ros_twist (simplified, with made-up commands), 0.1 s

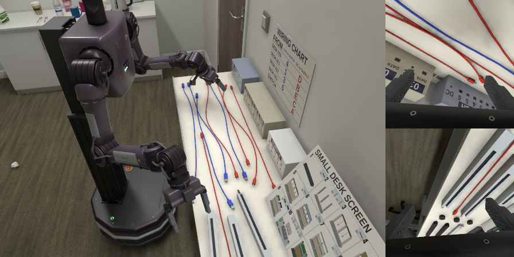R 437 -551 893, 28 -39 -88, 78 63 -4, 110. L 497 257 867, 50 24 -83, -64 75 -17, 110. Base. Camera 518 -1048 1699, -9 75 -65, 100 8 -4

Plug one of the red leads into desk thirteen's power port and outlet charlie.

right_twist: {linear: {x: 0.000, y: 0.000, z: 0.000}, angular: {x: 0.00, y: 0.00, z: 0.00}}
right_gripper: {position: 0.110}
left_twist: {linear: {x: -0.050, y: -0.030, z: -0.022}, angular: {x: -0.26, y: 0.25, z: 0.35}}
left_gripper: {position: 0.110}
cmd_vel: {linear: {x: 0.000, y: 0.000}, angular: {z: 0.00}}
